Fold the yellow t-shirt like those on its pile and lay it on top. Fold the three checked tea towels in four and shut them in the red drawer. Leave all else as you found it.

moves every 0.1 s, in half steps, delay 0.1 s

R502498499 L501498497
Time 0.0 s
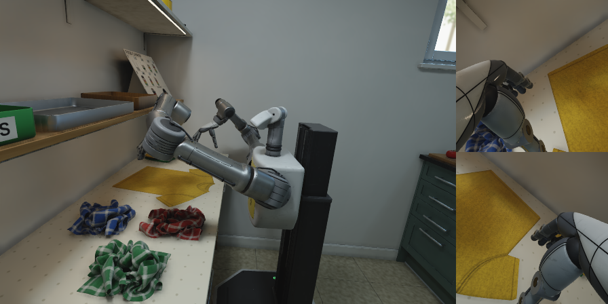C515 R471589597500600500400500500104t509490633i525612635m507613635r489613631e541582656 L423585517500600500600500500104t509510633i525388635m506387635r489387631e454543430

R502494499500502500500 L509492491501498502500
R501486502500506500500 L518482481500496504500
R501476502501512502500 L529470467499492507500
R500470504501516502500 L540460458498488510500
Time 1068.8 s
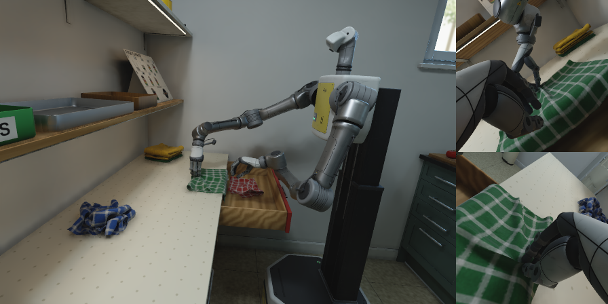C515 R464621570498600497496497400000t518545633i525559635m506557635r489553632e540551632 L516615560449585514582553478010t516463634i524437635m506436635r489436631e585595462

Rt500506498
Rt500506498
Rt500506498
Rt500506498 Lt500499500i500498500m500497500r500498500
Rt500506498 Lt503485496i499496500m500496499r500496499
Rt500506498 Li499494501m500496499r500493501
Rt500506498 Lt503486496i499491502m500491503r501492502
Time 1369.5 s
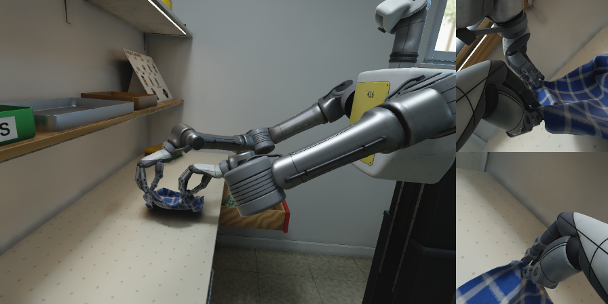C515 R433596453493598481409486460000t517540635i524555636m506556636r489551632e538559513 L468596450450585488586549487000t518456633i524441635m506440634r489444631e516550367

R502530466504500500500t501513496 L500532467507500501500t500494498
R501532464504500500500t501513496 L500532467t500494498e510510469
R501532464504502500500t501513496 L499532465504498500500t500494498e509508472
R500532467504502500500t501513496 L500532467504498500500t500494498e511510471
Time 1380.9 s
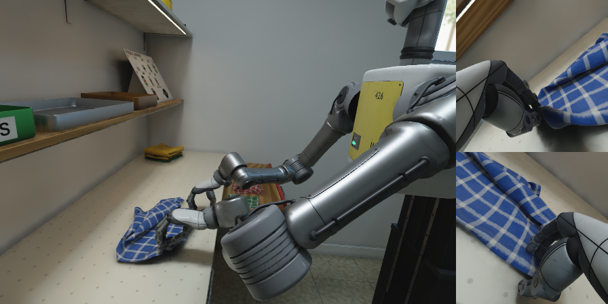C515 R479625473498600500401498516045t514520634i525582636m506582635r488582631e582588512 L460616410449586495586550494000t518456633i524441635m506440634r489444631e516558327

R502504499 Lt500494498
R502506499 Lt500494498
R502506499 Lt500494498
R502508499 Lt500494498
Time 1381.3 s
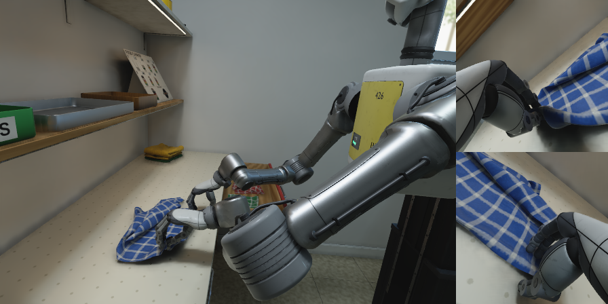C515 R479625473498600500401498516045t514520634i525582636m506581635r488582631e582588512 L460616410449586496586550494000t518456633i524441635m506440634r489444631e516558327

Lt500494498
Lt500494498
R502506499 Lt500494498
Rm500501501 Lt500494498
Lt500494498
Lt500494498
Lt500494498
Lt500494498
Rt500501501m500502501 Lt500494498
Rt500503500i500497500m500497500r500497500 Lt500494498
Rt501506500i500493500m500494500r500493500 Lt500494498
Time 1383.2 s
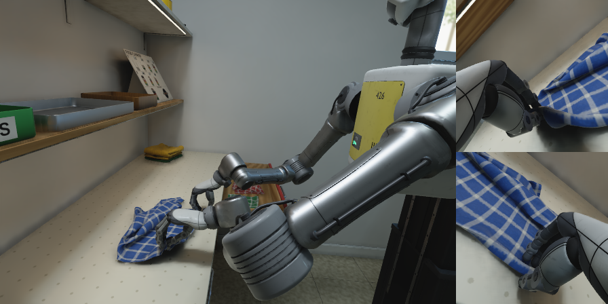C515 R480625473499600500401499516021t514526636i525563635m506563635r488564632e582588512 L460616410449586496586550494000t518456633i524441635m506440634r489444631e516558327

R500504500t502523493i498490497m500494498 Lt500494498
Rt501515496 Lt500494498
R504504500t500510497 Lt500494498
R504504500t500510497r500499500 Lt500494498
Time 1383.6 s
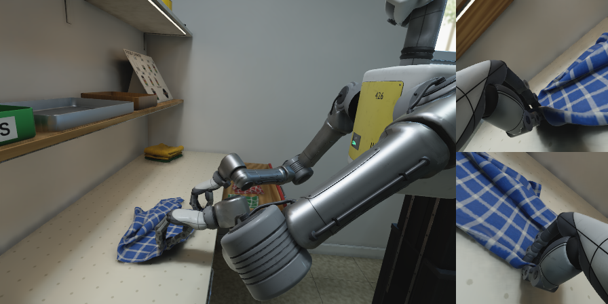C515 R479626473498600500401498516001t517541632i524557634m507559634r488556632e582588512 L460616410449586496586550494000t518456633i524441635m506440634r489444631e516558327

R504506498t500510497i499493498m500496499 Lt500494498
Rt500509497i499494498r500499500 Lt500494498
Rt500509497r500499500 Lt500494498
Rt500507498i500495498r500499500 Lt500494498
R504508500t500506499i500496499 Lt500494498
Rt500505499m499497500 Lt500494498
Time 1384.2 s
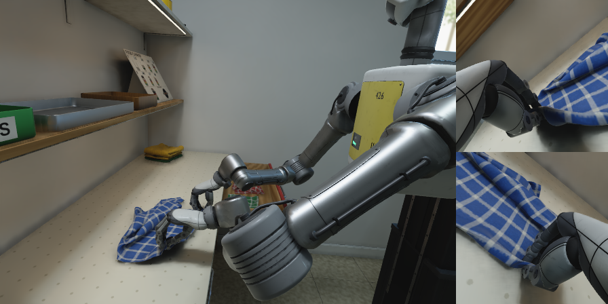C515 R479626473498600501401498516001t517541633i524556634m507559634r488554632e582588512 L460616410449586496586550494000t518456633i524441635m506440634r489444631e516558327

Rt500504499r500499500 Lt500494498
Rt500503499i500497500 Lt500494498
R504506500t500501500i500498500m500498500r500499500 Lt500494498
R504508500t500501500i500499500r500499500 Lt500494498
Rt500501500r500499500 Lt500494498
Rt500501500r500499500 Lt500494498
Lt500494498
Rt499500500m500499500 Lt500494498
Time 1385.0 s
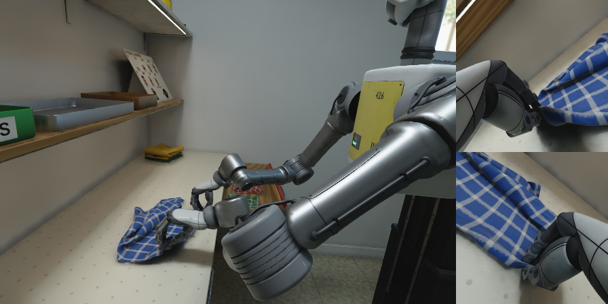C515 R479625473498600500401498516002t517539634i524556635m506558635r488552632e582588512 L460616410449586496586550494000t518456633i524441635m506440634r489444631e516558327

Lt500494498
Rt500503499i500498499m500498499 Lt500494498
Rt500508498i500496499m500497499 Lt500494498
Rt501510497i499495498m500496499 Lt500494498
Rt501510497 Lt500494498
Rt501510497i499495498r500499500 Lt500494498
Rt501510497 Lt500494498
Rt501510497 Lt500494498
Rt501509497 Lt500494498
Rt501509497 Lt500494498
Rt501509497 Lt500494498
Rt501509497 Lt500494498
R502498499500500500500t501509497 Lt500494498
R503498497t501509497 Lt500494498
R503494497499500498500t501510497 Lt500494498
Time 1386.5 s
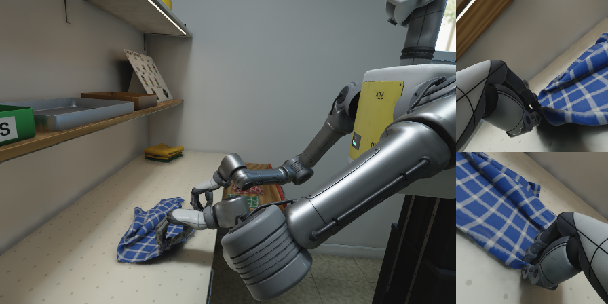C515 R479625473497600501401497516000t517540634i524555635m507557635r488551632e582588512 L460616410449586496586550494000t518456633i524441635m506440634r489444631e516558327

R502484495t501510497 Lt500494498
R498476495t501510497i499494498 Lt500494498
R498474495t501510497 Lt500494498
R498472495t501510497 Lt500494498
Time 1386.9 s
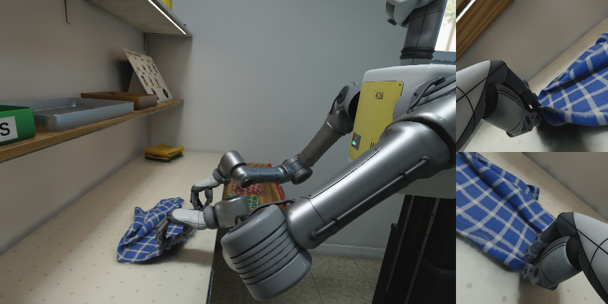C515 R479622473498600500401498516000t517540634i525556635m507557635r488551632e581588512 L460616410449586496586550494000t518456633i524441635m506440634r489444631e516558327

R498474496t501510497m500496498 Lt500494498
R498480496t501510497 Lt500494498
R498484496t501510497 Lt500494498
R501490497t501510497 Lt500494498
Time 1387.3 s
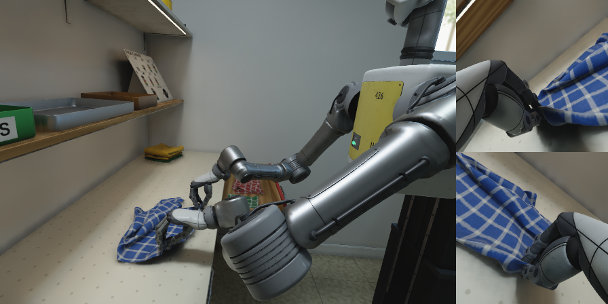C515 R478617472498600500401498516000t517540634i525556635m507557635r488551632e579587512 L460616410449586495586550494000t518456633i524441635m506440634r489444631e516558327

R502494499t501510497 Lt500494498
Rt501510497 Lt500494498
R502498499t501510497 Lt500494498
Rt501510497 Lt500494498
Rt501510497 Lt500494498
Rt501510497 Lt500494498
Rt501510497 Lt500494498
Rt501510497 Lt500494498
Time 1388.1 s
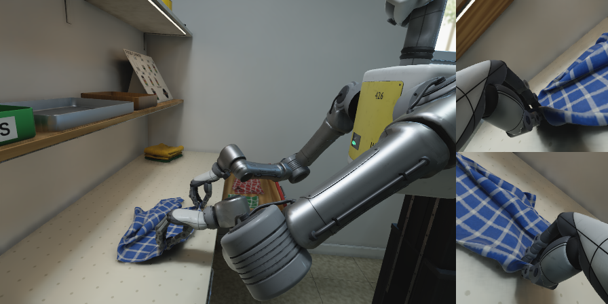C515 R478617472498600500401498516000t517541634i525556635m507557635r488551632e578587512 L460616410449586495586550494000t518456633i524441635m506440634r489444631e516558327

Rt501510497 Lt500494498
Rt501510497 Lt500494498
Rt501510497 Lt500494498
Rt501510497 Lt500494498
Rt501510497i499493498 Lt500494498
Rt501510497 Lt500494498
R502496499t501510497 L501496497t500494498
R499486498502500504500t501511496i498493497m499495498 L503486492502500499500t500494498
R497472497501500506500t501511496 L503476488t500494498
R493460494502498510500t501511496 L505464482504502498500t500494498
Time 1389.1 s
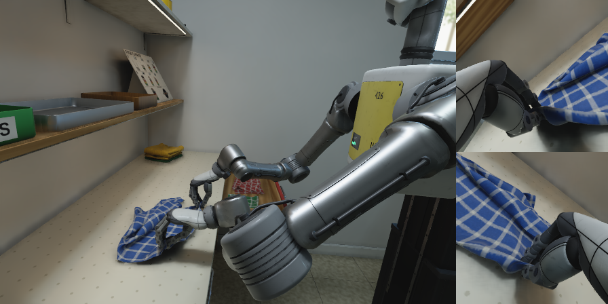C515 R477616472497600501401497516000t517540634i525555636m507557635r488551632e578587512 L460615409450586496586550494000t518456633i524441635m506440634r489444631e516557326

R489450494503498512500t501511497 L505454478505502498500t500494498
R488442492502500514500t501511497 L504448476505502498500t500494498e492466464
R490440492502500514500t501511497 L504444474505502496500t500494498e491462465
R490438492503498516500t501511496e483488506 L503442477505502496500t500494498e494464463
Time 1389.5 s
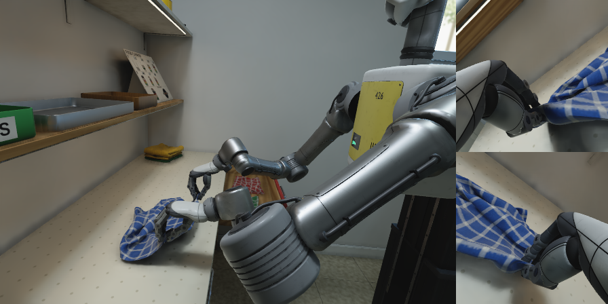C515 R475606471489599502402489515000t517540634i525556635m506556635r488551632e576586512 L461606405451587500587549494000t518456633i524441635m506440634r489444631e515552319

R490438492502498514500t501511496e481488506 L503442477505502498500t500494498e496466467
R492438493501498513500t501511496e478488501 L502442479t500494498e496466471
R491440491501498511500t501511497e475488498 L502442479t500494498e496466476
R491440491502500510500t501511497e471486498 L500440480501500502500t500494498e496466476
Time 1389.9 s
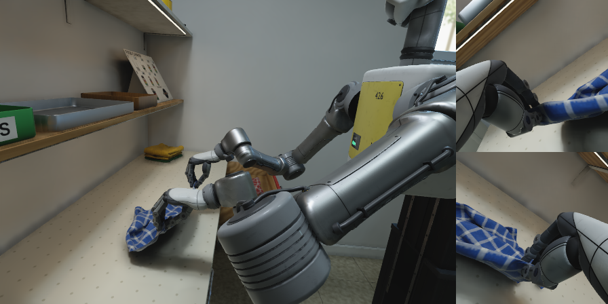C515 R472592469478598503403478514000t517541634i525556635m506556635r488551632e572584513 L461594401453588503588547495000t518456633i524441635m506440634r489444631e515545311

R492438488501500508500t501511497 L500442480499502503500t500494498e496466477
R492440488501500508500t501511496 L500442480499502503500t500494498e498464477
R492438488501498511500t501511496 L501440482t500494498e498464477
R493438490502498510500t501511496 L499440483501500502500t500494498e497464479
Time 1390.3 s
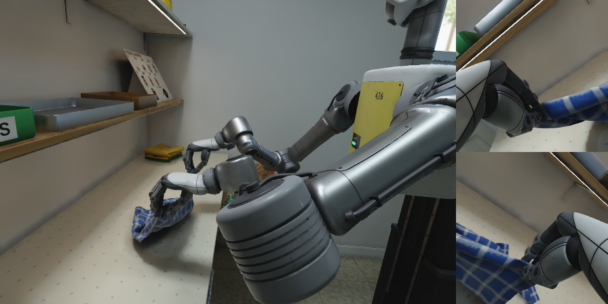C515 R469579467472596504405471513000t517541634i525556635m506556635r488551632e566581513 L460581396452587504587548494000t518456633i524441635m506440634r489444631e514537305

R493438490501500508500t501511497 L499440483499502503500t500494498e499462478
R492438488501500508500t501511497 L497440484t500494498e500462480
R493438485500500509500t501511497 L496442482t500494498e501464482
R493438485501500511500t501511496 L496438482501500502500t500494498e502460479
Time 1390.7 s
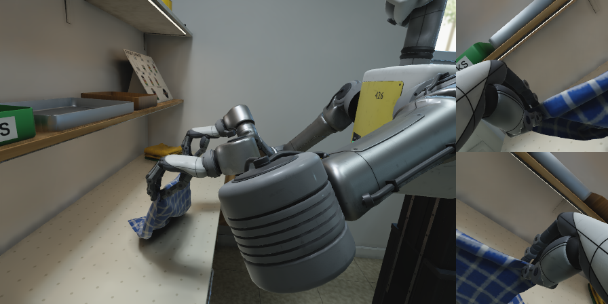C515 R467566465465594505407465512000t517541634i525556635m506556635r488551632e560577511 L460569393451587504587549493000t518456633i524441635m506440634r489444631e514529301

R494438487502498510500t501511496 L497438484501502502500t500494498e502460481
R496438486501498508500t501511496 L496440486499502503500t500494498e502460481
R495438485501500508500t501511497 L496440486t500494498e502462486
R495440485502500510500t501511497 L494438487501502502500t500494498e504460485
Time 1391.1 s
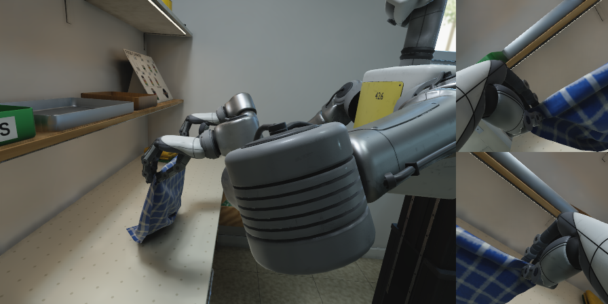C515 R465553462459591505410458511000t517541634i525556635m506556635r488551632e552573510 L458556389450586505586551492000t518456633i524441635m506440634r489444631e515520296

R497440484502498510500t501511497 L494438487501502502500t500494498e506462484
R497438484500498509500t501511496 L494436487t500494498e505460487
R497438484500500509500t501511496 L492438488499500503500t500494498e504462489
R500446485501500508500t501511496 L493444490500500504500t500494498e506464489
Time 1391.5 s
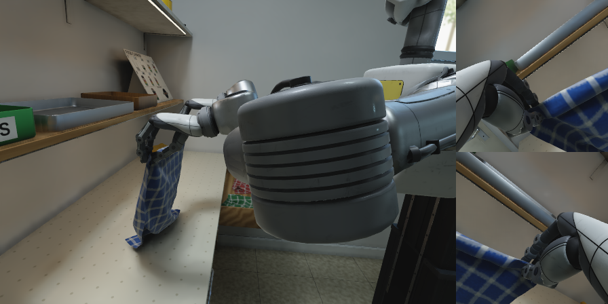C515 R463540458453588505413452510000t517541634i525556635m506556635r488551632e545567507 L456543386449586506585551491000t518456633i524441635m506440634r489444631e516511293

R499454487501500508500t501511496 L495452494t500494498
R500464491501500506500t501511497 L496464495501502502500t500494498
R502476495t501511497 L497474499t500494498
R504488498t501511497 Lt500494498
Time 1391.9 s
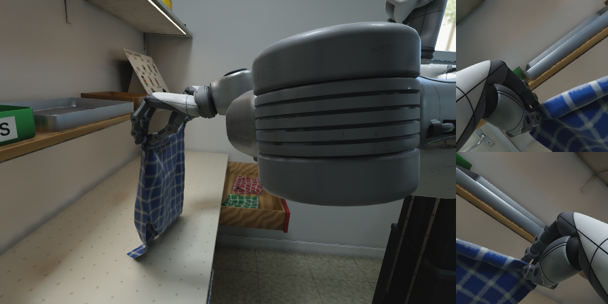C515 R462530455448585506415448510000t517541634i525555635m506556635r488551632e539562504 L455533384447585506584553491000t518456633i524441635m506440634r489444631e517505291

R503494501t501511496 L502494499t500494498
Rt501511496 Lt500494498
R503498501t501511496 Lt500494498
Rt501511496 Lt500494498
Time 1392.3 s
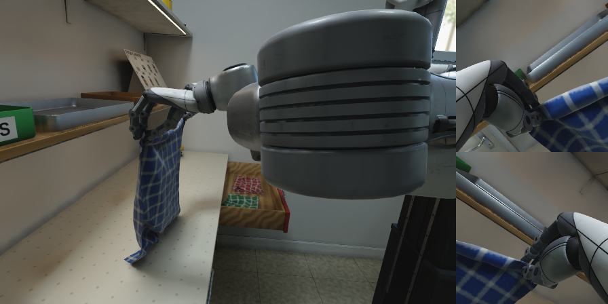C515 R462528455448585506415447510000t517541634i525556635m506556635r488551632e538562504 L454531384447585506584553490000t518456633i524441635m506440634r489444631e517504290

Rt501511497 Lt500494498
R503498503t501511497 Lt500494498
Rt501511497 Lt500494498
Rt501511496 Lt500494498
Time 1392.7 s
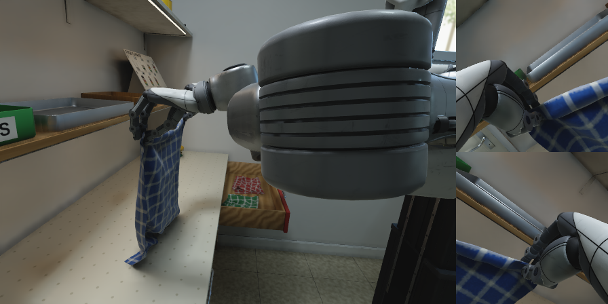C515 R462528455448585506416447510000t517541634i525556635m506556635r488551632e538562504 L454531384447585506584553490000t518456633i524441635m506440634r489444631e517504290

Rt501511496 Lt500494498
Rt501511496 Lt500494498
Rt501511497 Lt500494498
Rt501511497 Lt500494498 B499499500
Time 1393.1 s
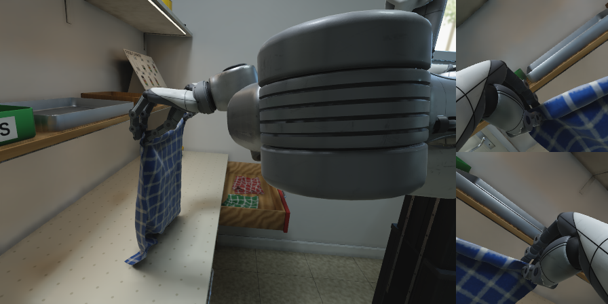C515 R462528455448585506416447510000t517541634i525556635m506556635r488551632e538562504 L454531384447585506584553490000t518456633i524441635m506440634r489444631e517504290

Rt501511497 Lt500494498 B495494501
Rt501511496 Lt500494498 B488486503
Rt501511496i498492497 Lt500494498 B479478504
Rt501511496 Lt500494498 B472470505
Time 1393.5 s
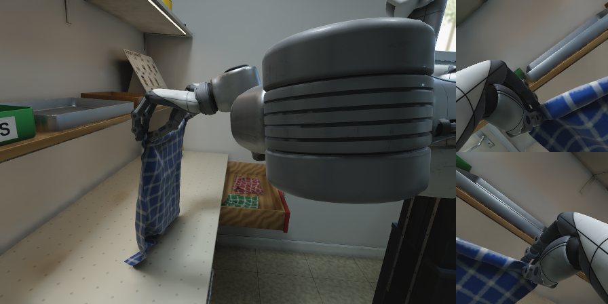C515 R464529456448585506415448509000t517541634i525556635m506556635r488551632e540562506 L456532385447585506584553491000t518456633i524441635m506440634r489444631e521504293

Rt501511496 Lt500494498 B466463506
Rt501511496 Lt500494498 B461458507
Rt501511496 Lt500494498 B458454508
Rt501511497 Lt500494498 B457452509
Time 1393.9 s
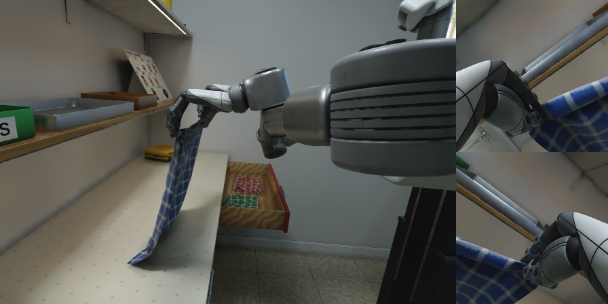C515 R480528468448585505415447508000t517540634i525555635m506556635r488551632e554562519 L473531397447585505584553492000t518456633i524441635m506440634r489444631e538504305

Rt501511497 Lt500494498 B456452509
Rt501511497 Lt500494498 B457453508
Rt501511496 Lt500494498 B459456507
Rt501511496 Lt500494498 B463460507
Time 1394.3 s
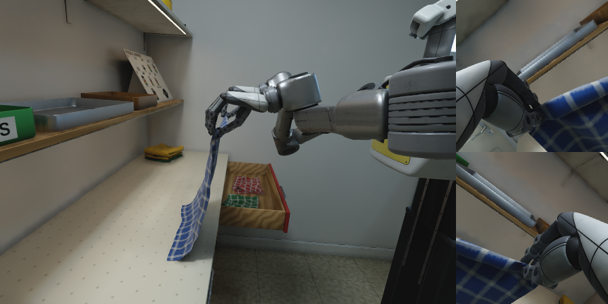C515 R499528483447585504415447506000t517541634i525555636m506556635r488551632e572562535 L495531411447585504584553494000t518456633i524441635m506440634r489444631e562504321

Rt501511496 Lt500494498 B469466506
Rt501511497 Lt500494498 B476473505
Rt501511497 Lt500494498 B483481503
Rt501511497 Lt500494498 B491490502
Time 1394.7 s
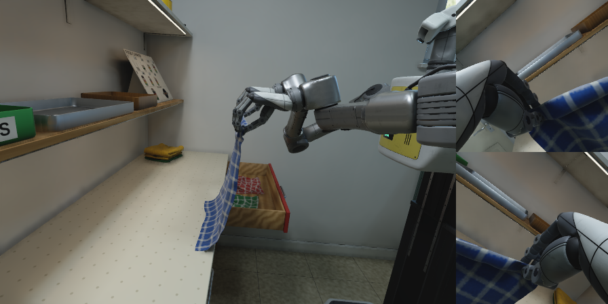C515 R514528495447585502415447504000t517540634i525555635m506556635r488551632e585562548 L510531423447585502584553496000t518456633i524441635m506440634r489444631e579504333

Rt501511496 Lt500494498
Rt501511496 Lt500494498
Rt501511496 Lt500494498
R505496502501500502500t501511497 Lt500494498
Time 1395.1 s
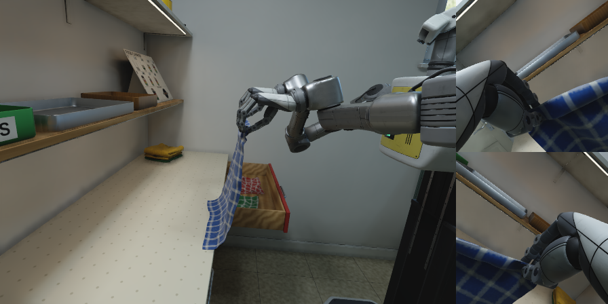C515 R515529496448585503415447504000t517540634i525555636m506556635r488551632e587562550 L512532424447585502585553496000t518456633i524441635m506440634r489444631e582504335

R509496505t501511497 Lt500494498
Rt501511497 Lt500494498
Rt501511496 Lt500494498
Rt501511496 Lt500494498
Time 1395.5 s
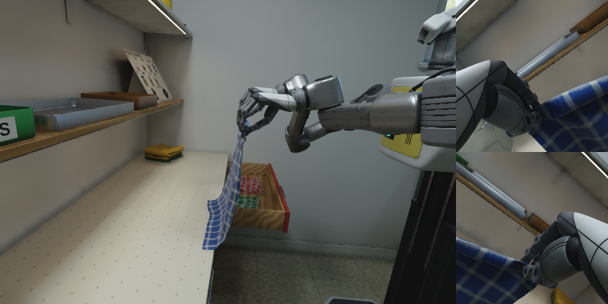C515 R516528496447585503415447504000t517541634i525555636m506556635r488551632e588562550 L512531425447585503585553496000t518456633i524441635m506440634r489444631e582504335

Rt501511496 Lt500494498
Rt501511496 Lt500494498
Rt501511497 Lt500494498
Rt501511497 Lt500494498
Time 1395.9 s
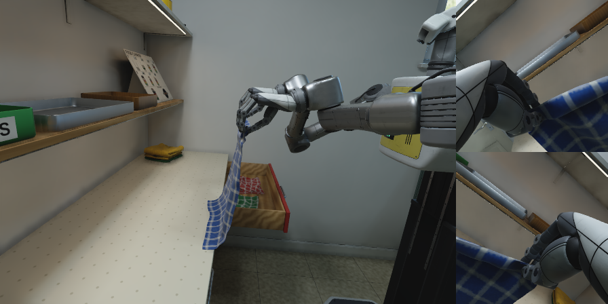C515 R515529496447585503415447504000t517540634i525555635m506556635r488551632e588562550 L512531424447585503585553496000t518456633i524441635m506440634r489444631e582504335

Rt501511497 Lt500494498
Rt501511496 Lt500494498
Rt501511496 Lt500494498
Rt501511496 Lt500494498
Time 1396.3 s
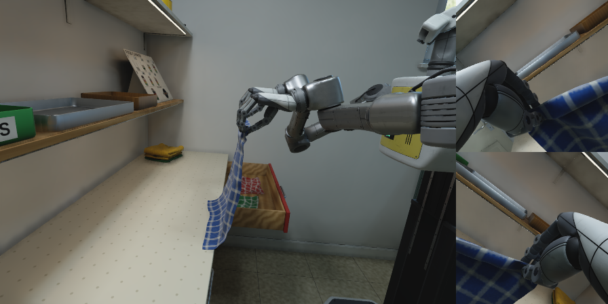C515 R516528496447585503415447504000t517541634i525555636m506556635r488551632e588562550 L512531424447585503585553496000t518456633i524441635m506440634r489444631e582504335

Rt501511497 Lt500494498
Rt501511497 Lt500494498
R503492501t501511497 L504492500t500494498
R507474501t501511496 L507474501t500494498
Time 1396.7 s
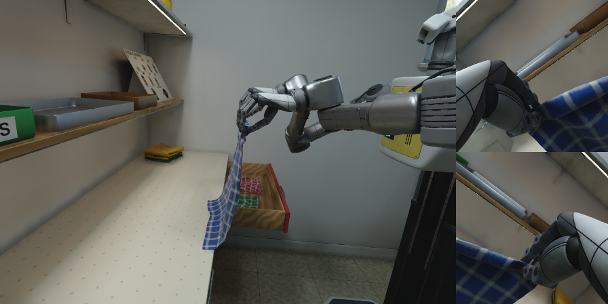C515 R516528496447585503415447504000t517541634i525555636m506556635r488551632e587562550 L512531424447585503585553496000t518456633i524441635m506440634r489444631e582504335

R511458499t501511496 L512458501t500494498
R515448500499500503500t501511496 L516448501499500503500t500494498
R518448501t501511496 L521448502500500504500t500494498
R521458502500500504500t501511497 L523460503t500494498
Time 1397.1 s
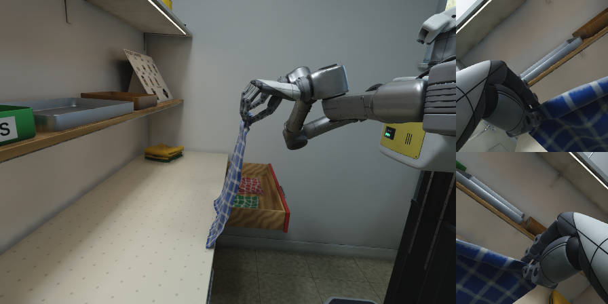C515 R517520495446584502416446504000t517540634i525555635m506556635r488551632e584558548 L514522424446584502584554496000t518456633i524441635m506440634r489444631e582500335

R520472500t501511497 L522472501499498503500t500494498e500484500
R518488501501498502500t501511497 L521486502499498503500t500494498e499490503
R516498501t501511496 L519498502t500494498
R514508502t501511496 L514508502t500494498
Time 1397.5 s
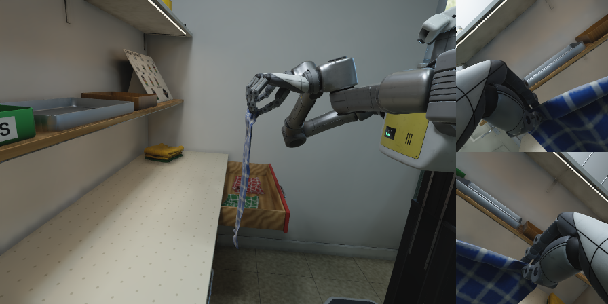C515 R521515495444583502417444503000t517541634i525555636m506556635r488551632e581555547 L518518424444583502583556497000t518456633i524441635m506440634r489444631e582496335

R512514501t501511496 L510512502t500494498
Rt501511497 L505508502t500494498
Rt501511497 L503502501t500494498
Rt501511497 Lt500494498
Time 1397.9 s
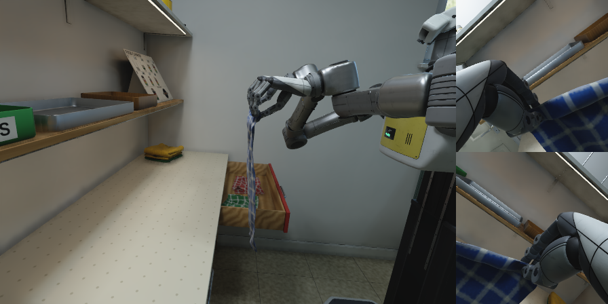C515 R522517495444583502417444503000t517540634i525555636m506556635r488551632e583557548 L520520424444583502583556497000t518456633i524441635m506440634r489444631e582498335

Rt501511496 Lt500494498
Rt501511496 Lt500494498
Rt501511496 Lt500494498
Rt501511496 Lt500494498
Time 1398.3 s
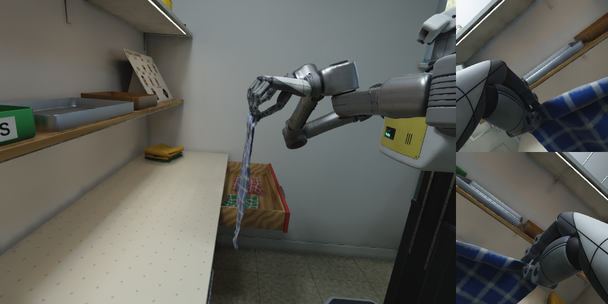C515 R522517495444583502417444503000t517540634i525555635m506556635r488551632e583557548 L520520424444583502583556497000t518456633i524441635m506440634r489444631e582498335

Rt501511497 Lt500494498
R503502501t501511497 L503502501t500494498
R503512501t501511497 L503512501t500494498
R501524502t501511496 L503524501t500494498
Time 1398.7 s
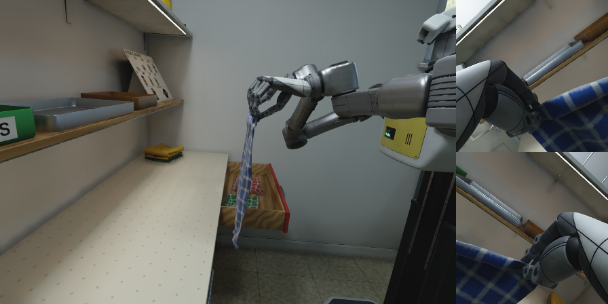C515 R522518495444583502417444503000t517541634i525555636m506556635r488551632e583557548 L520521424444583502583556497000t518456633i524441635m506440634r489444631e582498335

R498534501499500498500t501511496e518520511 L498534501501500497500t500494498
R496540502t501511496e521520512 L494538501t500494498
R494538501499502498500t501511497e521522508 L492538501501500497500t500494498
R489534501498502496500t501511497 L490532502t500494498
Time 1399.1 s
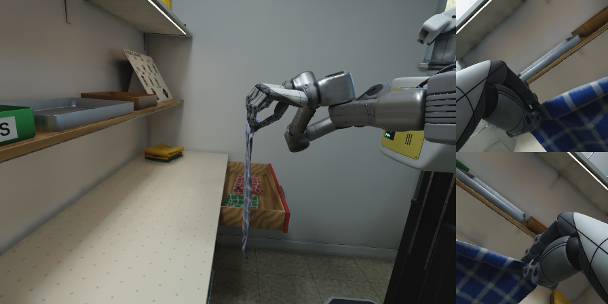C515 R521526495445584502416445503000t517540634i525555635m506556635r488551632e587561550 L518528424446584502584554497000t518456633i524441635m506440634r489444631e582503334

R485526500500500496500t501511497 L487526501500500496500t500494498
R479520503t501511496 L480518500t500494498e494502505
R470514503499500498500t501511496 L470514501501500497500t500494498
R461510502498500496500t501511496 L461510502501500497500t500494498
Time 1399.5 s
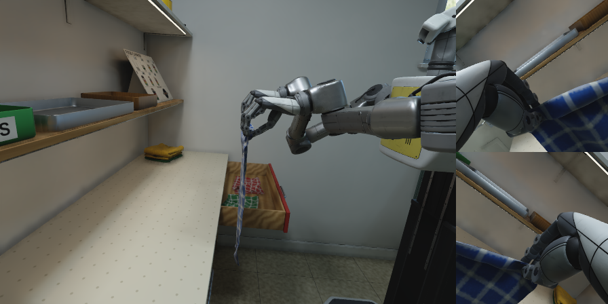C515 R517531495448585502415448504000t517541634i525555636m506556635r488551632e589564550 L514534424448585502585552497000t518456633i524441635m506440634r489444631e582505335

R454508501500500496500t501511496 L455508503498502496500t500494498
R452508502500500496500t501511497 L452506502498502496500t500494498
R454506501t501511497 L452506502501500497500t500494498
R457506502499500498500t501511497m500496499 L456504500501500497500t500494498e487500515
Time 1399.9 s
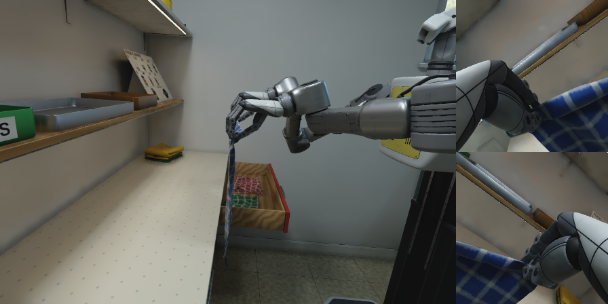C515 R507534495451587502413451504000t517540634i525555636m506556635r488551632e587562549 L504537424451587502587549496000t518456633i524441635m506440634r489444631e580506337

R457504502t501511496 L459504501t500494498e485496516
R459504501t501511496e488486499 L459504501500500500500t500494498
R459506501500500500500t501511496 L459506501t500494498
R460504503499500498500t501511496 L459504501500500500500t500494498
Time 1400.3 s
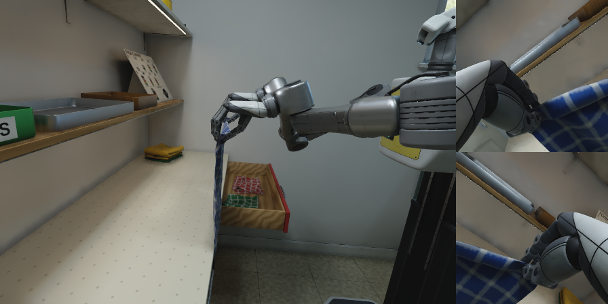C515 R497535495452588502412452504000t517540634i525555635m506555636r488551632e585560548 L494538424452588502588548497000t518456633i524441635m506440634r489444631e577506340

R460504503t501511497 L459504501499500498500t500494498
R459504501t501511497 L459502501t500494498
R459504501t501512497 L461504500502500499500t500494498
R461506500500498500500t501511496 L461506500t500494498
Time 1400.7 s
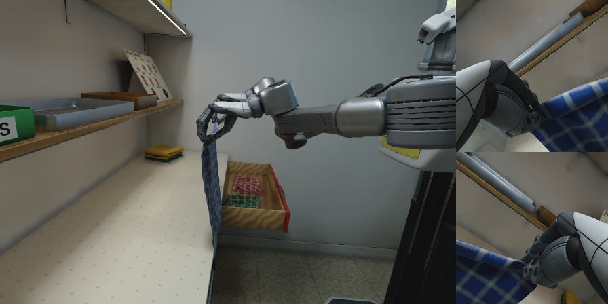C515 R487537496454589502412453504000t517541634i525555635m506555636r488551632e582557546 L484540425454589502588546496000t518456633i524441635m506440634r489444631e575507344

R461508500499498498500t501512496 L461506500500500500500t500494498
R461508500t501512496i498492497 L461508502t500494498
R461508502t501512496 L459508501500500500500t500494498e485500525
R461510502500500500500t501512496 L459510501501500497500t500494498e484502527
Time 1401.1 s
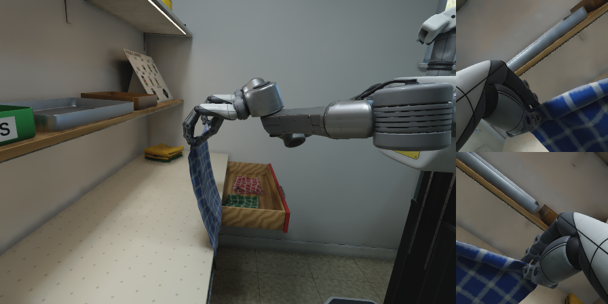C515 R478539495455589502411455503000t517541634i525555636m506556636r488551632e579554544 L475542425455589502589546496000t518456633i524441635m506440634r489444631e572509348

R461510500499500498500t501512496 L461510502t500494498e486508526
R461512500t501512496m500495498 L463510501500500500500t500494498
R461516502500500500500t501512496 L461514502500500500500t500494498
R461514502500500500500t501512496 L461514500500500500500t500494498
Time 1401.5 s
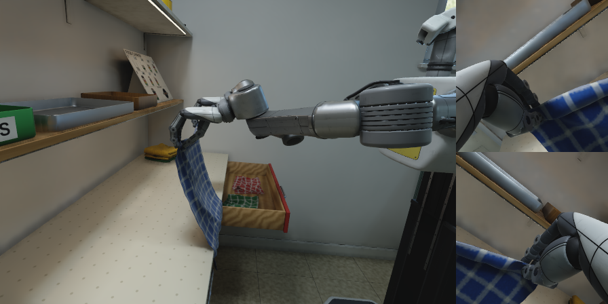C515 R468543496456590501410456504000t517541634i525555636m507555636r488551632e577551541 L466545425456590502590544497000t518456633i524441635m506440634r489444631e569509353

R463516501t501512496 L463516501499500498500t500494498
R463516501499500498500t501512496e487478482 L465516501t500494498
R465516501t501512496e484476479 L465516501499500498500t500494498
R465518501499500498500t501512496e485478476 L465520501501500497500t500494498
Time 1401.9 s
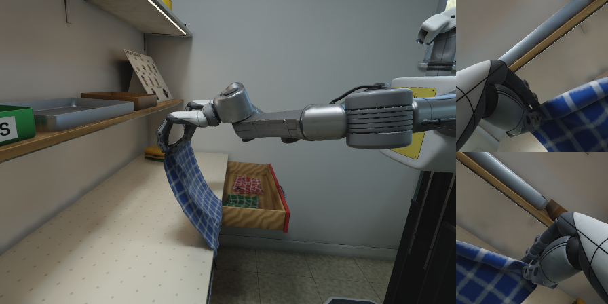C515 R459547496458591501409458504000t517541634i525555636m507555636r488551632e574548537 L457549425458591502591542496000t518456633i524441635m506440634r489444631e566511359

R467522500500500496500t501512496 L465522501501500497500t500494498
R470522501t501512496 L468522502501500497500t500494498
R474520501499500498500t501512496 L474520501498500496500t500494498
R478518501499500498500t501512496 L480518500t500494498
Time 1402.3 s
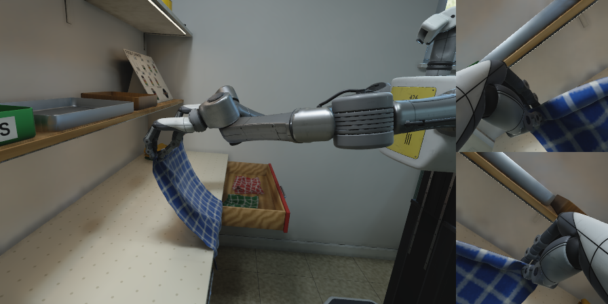C515 R452552496461592501408461504000t517541634i525555636m507555636r488551632e571543532 L449555425461592502592539496000t518456633i524441635m506440634r489444631e563513366

R486512502t501512496 L486512502500500500500t500494498
R494506501500500500500t501512496 L492506501t500494498
R500502500t501512496 L499502503500500500500t500494498
Rt501512496 Lt500494498
